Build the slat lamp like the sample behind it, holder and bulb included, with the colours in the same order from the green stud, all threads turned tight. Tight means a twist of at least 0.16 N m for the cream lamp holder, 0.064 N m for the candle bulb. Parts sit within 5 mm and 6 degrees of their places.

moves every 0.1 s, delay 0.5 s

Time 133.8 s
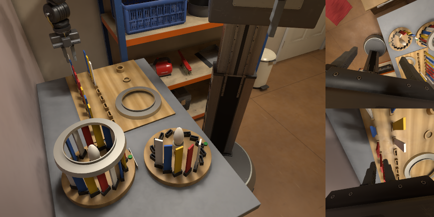C543 R400642481500600500589500546020e440536513 L574557365500600500401500514110e630464400

R501500500
R501502500
R501509500500501500500
R501516499
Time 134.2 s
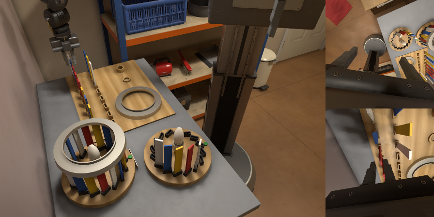C543 R399647482500600500589500546020e439539511 L574557365500600500401500514110e630464400

R501521499
R500521500
R500515500
R500508500501500500480
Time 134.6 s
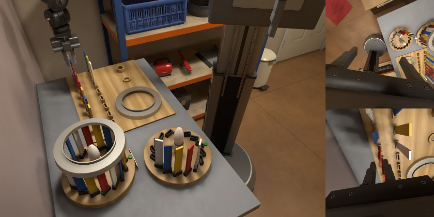C543 R399648482500600500589500546020e439539511 L574557365500600500401500514110e630464400

R501504500
R501502500
hold
hold
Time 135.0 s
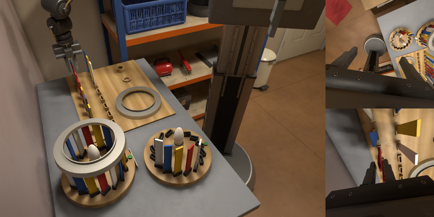C543 R399656482500600500589500545020e437542507 L574557365500600500401500514110e630464400

hold
hold
hold
R500490500
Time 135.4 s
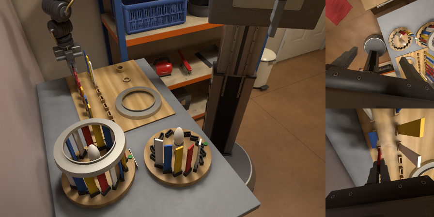C543 R399657482500600501589500545005e436543505 L574557365500600500401500514110e630464400

R501478500
R506469500
R514466499
R528466493499498500500e514485528
R540467486500497500500e514487526
R548472475500496500500e510492517
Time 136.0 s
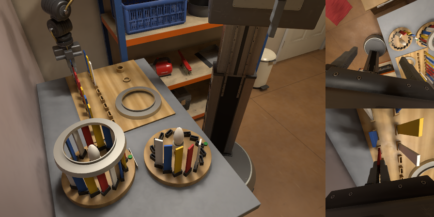C543 R399655482500600501589500545005e436543506 L574557365500600500401500514110e630464400

R551480466500495499500
R550487457500495499500
R548491451500494499500
R546495449500494499500
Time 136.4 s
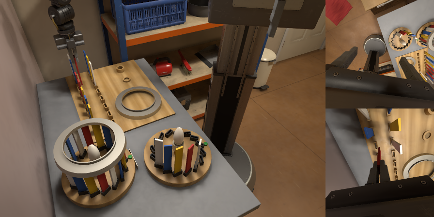C543 R407642480499600500589501546005e441536515 L574556365500600500401500514110e630464400

R546497448500494499500
R544498448500494499500
R543499447500494500500
R542499447500494500500
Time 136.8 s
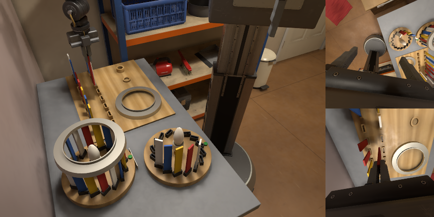C543 R426634466499600500585501552005e442534518 L575556365500600500401500514110e629464400

R542499446500494500500
R542499446500493499500
R541500446500493499500e500513422
R541499445500494500500e506509421
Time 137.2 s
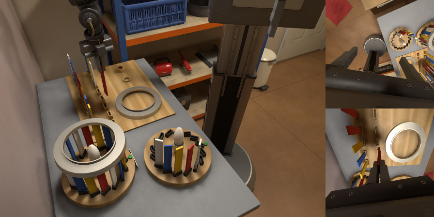C543 R444632445500600500581500559005e435537501 L574557365500600500401500514110e629464400

R541498445500495500500e512498420
R543500446500495500500e519490420
R541501446500495500500e525482423
R539506447499495500500e530490430
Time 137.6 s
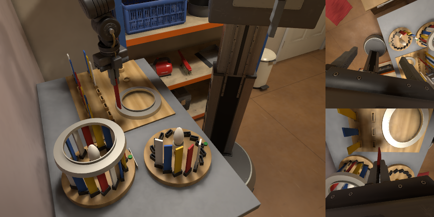C543 R461632423500600500575500566005e430543474 L574557365500600500401500514110e629464400

R538512449499495500500e534499437
R534519456
R527524465500498500500
R516525479
